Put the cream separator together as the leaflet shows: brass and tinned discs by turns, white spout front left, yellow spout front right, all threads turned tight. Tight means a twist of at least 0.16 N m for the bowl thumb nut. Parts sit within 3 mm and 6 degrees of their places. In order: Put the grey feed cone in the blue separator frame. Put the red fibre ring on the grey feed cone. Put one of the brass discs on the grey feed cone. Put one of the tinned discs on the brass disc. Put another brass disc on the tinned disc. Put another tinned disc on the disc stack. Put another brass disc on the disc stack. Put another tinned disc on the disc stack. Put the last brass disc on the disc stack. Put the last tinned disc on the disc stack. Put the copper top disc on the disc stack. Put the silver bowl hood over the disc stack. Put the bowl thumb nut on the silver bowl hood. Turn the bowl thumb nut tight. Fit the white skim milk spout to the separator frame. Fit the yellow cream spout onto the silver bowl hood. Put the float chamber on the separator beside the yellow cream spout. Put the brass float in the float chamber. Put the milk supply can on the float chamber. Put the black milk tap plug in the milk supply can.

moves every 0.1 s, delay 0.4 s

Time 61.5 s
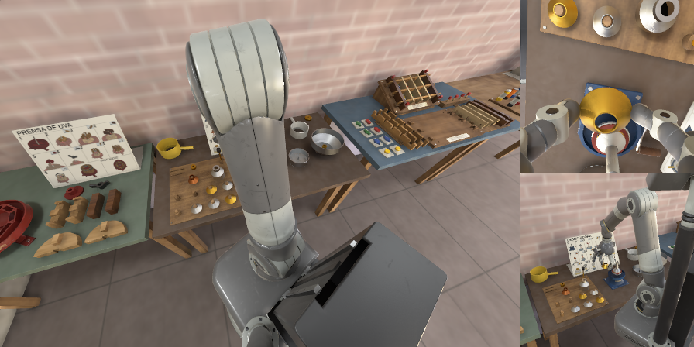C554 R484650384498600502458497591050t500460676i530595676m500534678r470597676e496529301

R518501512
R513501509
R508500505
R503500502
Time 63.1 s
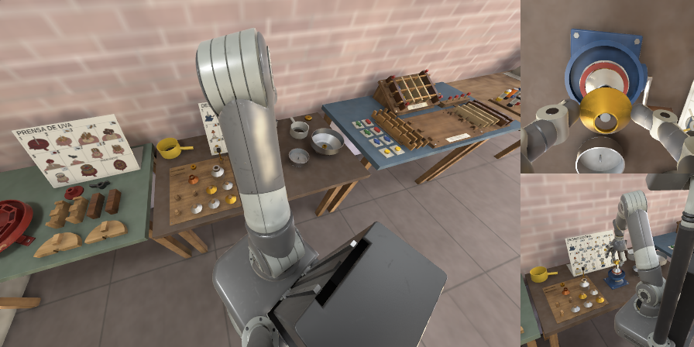C554 R505659398499600503465497594050t500460676i530595676m500534678r470597676e493535316

R501514500
R501509500t500505499i500499500m500494499
R500504500t500502500i500499500m500498500
Rt500499500i500501500m500501500
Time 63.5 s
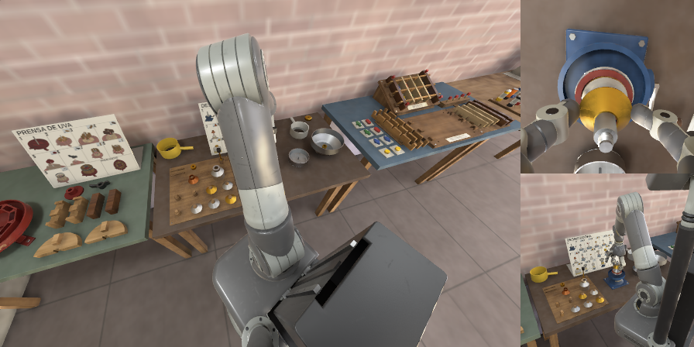C554 R505668398499600503465497594050t500460676i530595676m500534678r470597676e491538321

R500500500t500498500i500501500m500502500
Rt500496500m500503500
Rm500503500
hold
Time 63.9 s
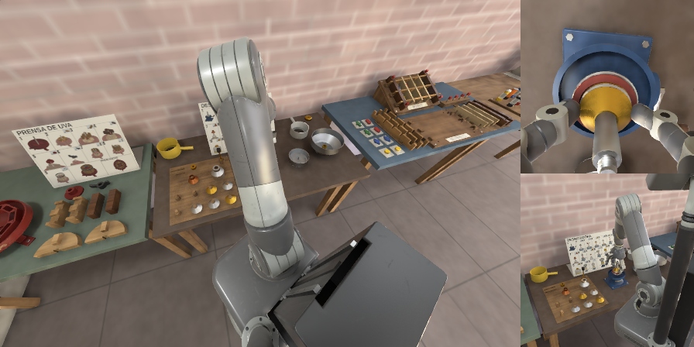C554 R505672398499600503465497594051t500460676i530594676m500535678r470597676e491538322

Rt500499500i500505497m500503500r500505497
Rt500501500i500516491r500515491
Ri500517490r500520487
Ri500516490r500519487
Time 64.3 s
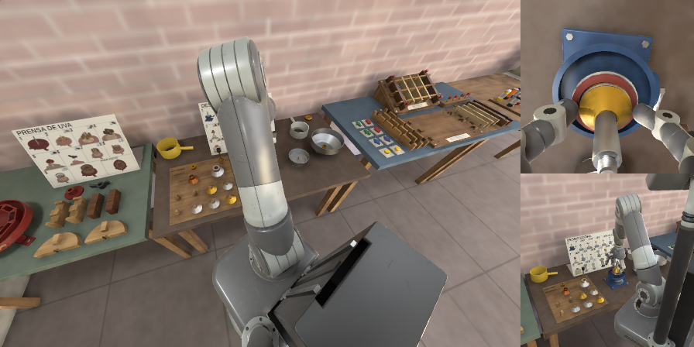C554 R505672398499600503465497594058t500457676i530596676m500538678r470597676e491539322

Ri500514490r500514490
Ri500511492r500509493
R500499500t500499500i500509493m500502500
R500495500r500502498
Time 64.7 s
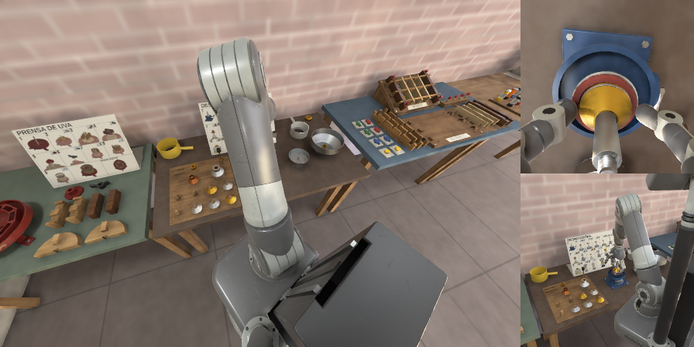C554 R505672398499600503465497594059t500457676i530612667m500540678r470615665e491538322

R499491499500501500500
R493491496
R485493491500503500500r500501499
R475498486500508500500
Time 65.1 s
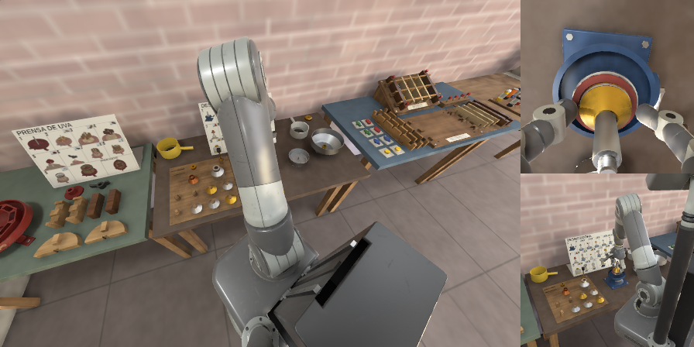C554 R505671398499600503465497594061t500457676i530623658m500541678r470624658e491538322

R467503480500512500500e485497484
R462508477500515500500e481498483
R459510476500517500500
R459512475500518500500
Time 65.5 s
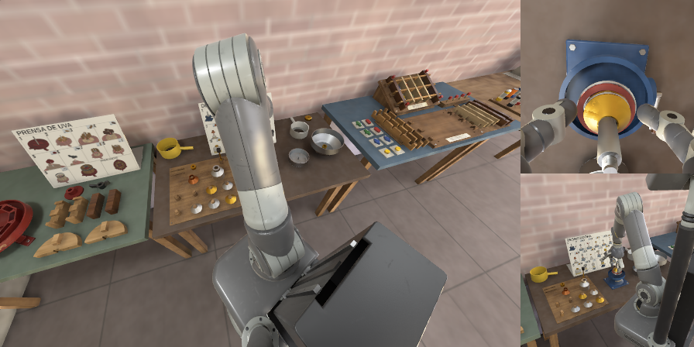C554 R498668394499600503472497596062t500457676i530624657m500542678r470624657e490536317

R459514476500517500500
R460516476499517500500
R461517477499517501500
R466516480500514501500
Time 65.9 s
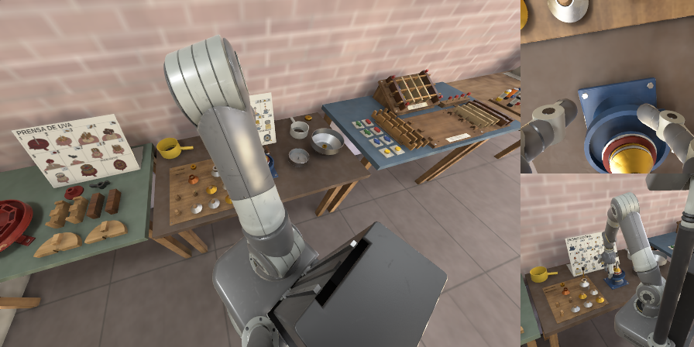C554 R479673382500600504500496600062t500457676i530624657m500542678r470624657e481535309

R472514483500510500500
R480511488500505500500
R488507493500502501500
R496503496
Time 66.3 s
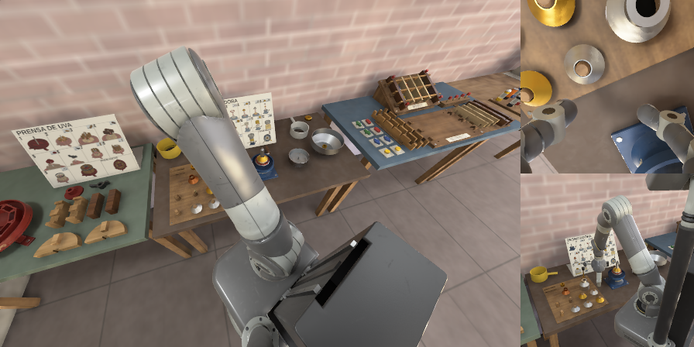C554 R463680373501600503523497597062t500457676i530624657m500542678r470624657e472538305

R499501499
hold
hold
R501502500
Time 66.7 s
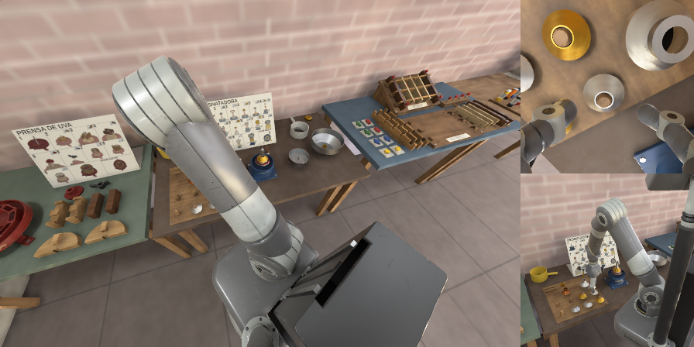C554 R458683370501600503527497596062t500457676i530624657m500542678r470624657e468539304

R501506499
R500513499
R500518500
R500520501
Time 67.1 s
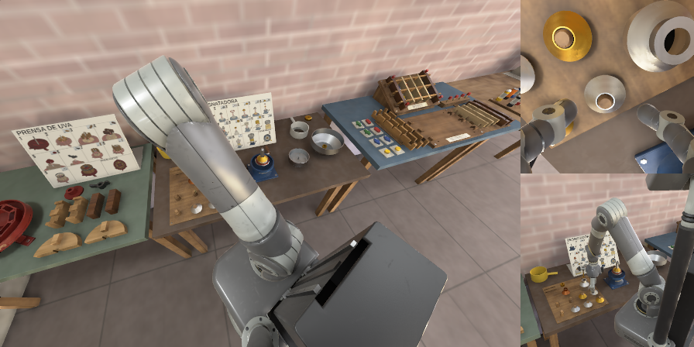C554 R458683370501600503527497596062t500457676i530624657m500542678r470624657e468539304

R500519500
R501514500
R500508500
R500503500
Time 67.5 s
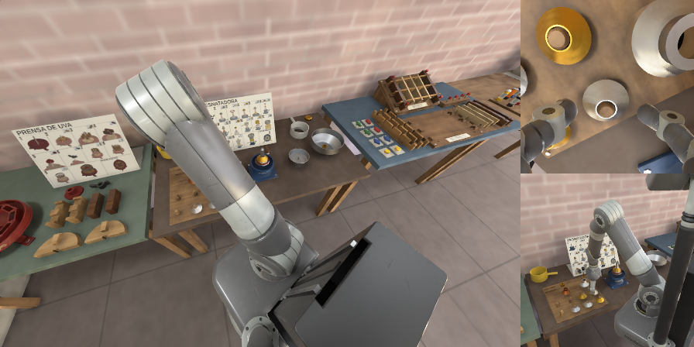C554 R458691370501600503527497596062t500457676i530624657m500542678r470624657e465543308

R500501499
Rt500499500
Rt500504500m500496500
Rt500505500m500495500
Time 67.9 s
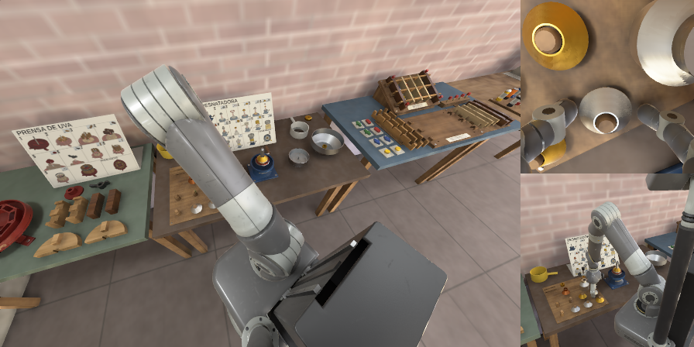C554 R458694370501600503527497596062t500457676i530624657m500542678r470624657e463545311

Rm500495500
Rt500505500m500495500
Rt500505500m500495500
Rt500501500m500498500
Rt500504499i500498502m500494498r500497502
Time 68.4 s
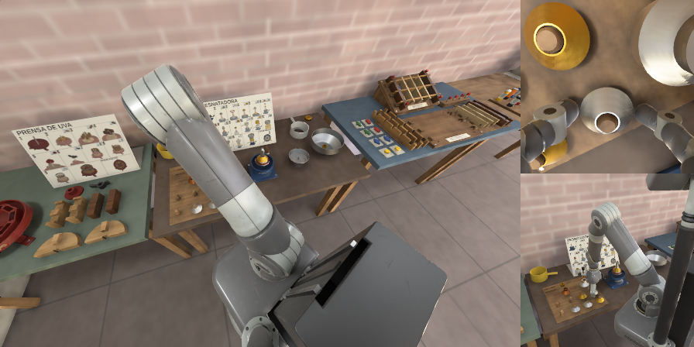C554 R458694370500600503527497596056t500459676i530624657m500538678r470624657e464545311

Rt500506499i500493506m500491498r500493506
Rr500493506
Rt500507499i500492506r500492506
Ri500492506r500492506
Ri500492506r500492506
Ri500492505r500492505
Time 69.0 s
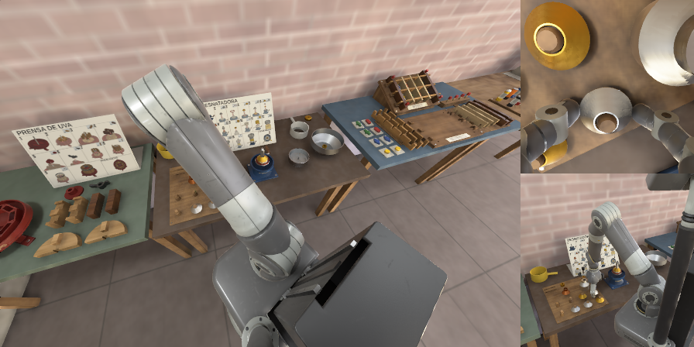C554 R458694370500600503527497596052t500460676i530621661m500535678r470621660e464545311

Ri500492505r500492505
R500497501i500492505r500492505
R500493501i500492505r500492505
R501485500t500507499i500493504m500491498r500492504
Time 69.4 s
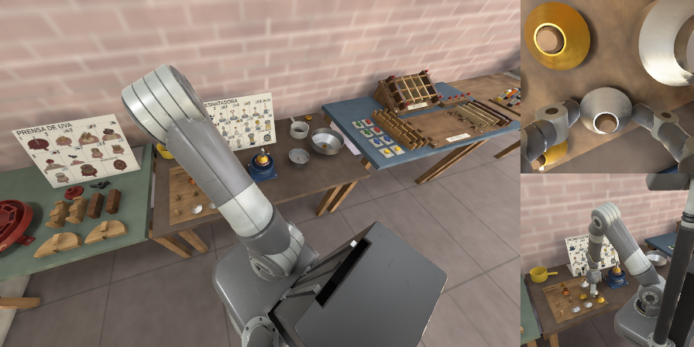C554 R458694370500600502527498596052t500460676i530612667m500535678r470612667e464545311

R502478501
R507471505
R513466509500501500500i500498500r500496502
R520462512500502500500
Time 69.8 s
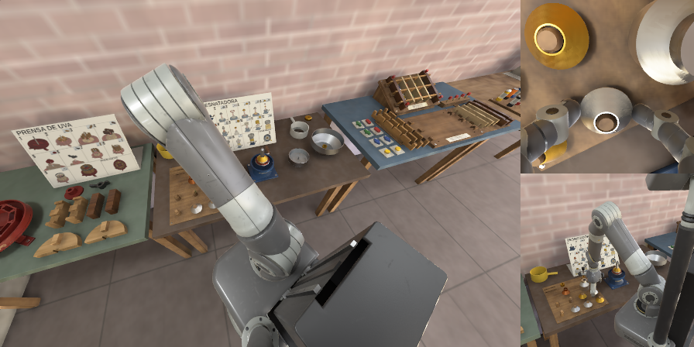C554 R458692370501600503527497596052t500460676i530602673m500536678r470602673e465543309

R526461514500503499500i500498501e520487488
R529462517499503499500i500497501e519490492
R531464519499503500500e519491496
R534466520499503500500
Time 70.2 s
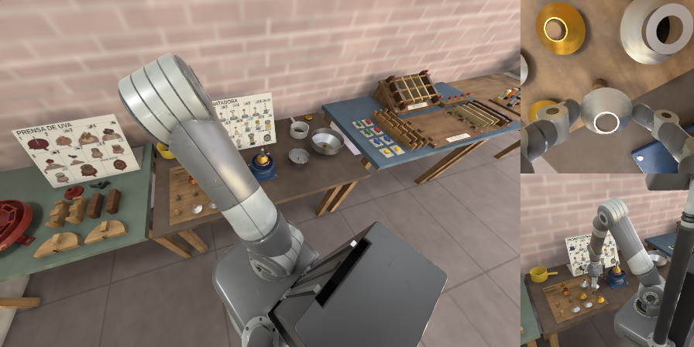C554 R463679373500600503528497596051t500461676i530598675m500536678r470596676e473536303

R535468520499502499500
R536472522500503499500
R538477523500503500500
R537483522500502500500
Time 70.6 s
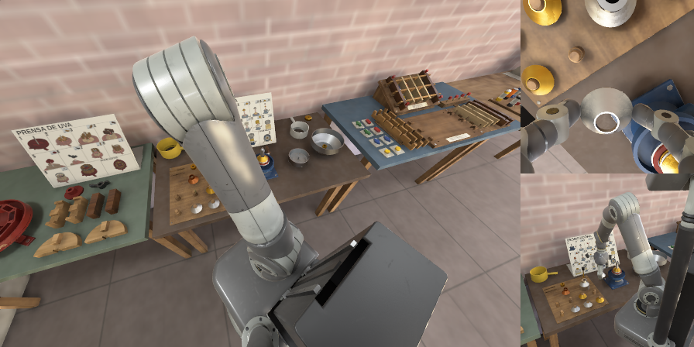C554 R478660381500600503533497595051t500461676i530594676m500536678r470594677e482532300

R535489521500502499500
R528497517
R522502513500501500500
R515504509
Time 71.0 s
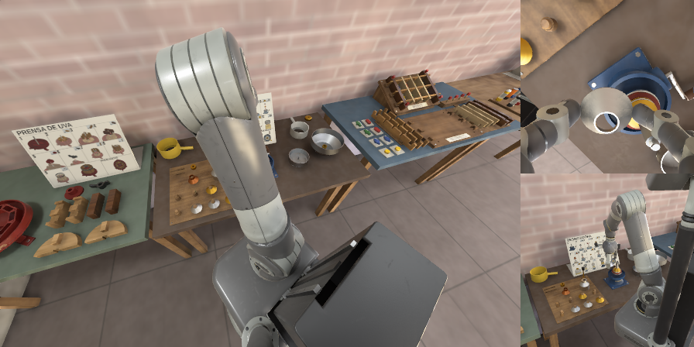C554 R492650390500600503536497593051t500461676i530594676m500536678r470594677e487531303

R508503505
R503502502
hold
hold
